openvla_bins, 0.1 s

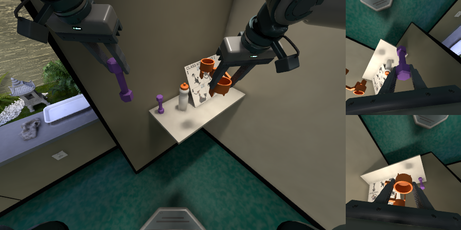R 169 -107 430, -6 31 95, -99 11 -10, 57. L -169 -146 390, 7 28 96, -99 -12 11, 40. Base. Head 0 47. Camera 1505, 0 -68 -73

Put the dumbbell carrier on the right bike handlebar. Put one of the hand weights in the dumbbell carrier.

128 128 128 128 128 128 94 128 128 128 128 128 128 59 118 134 125 128 128
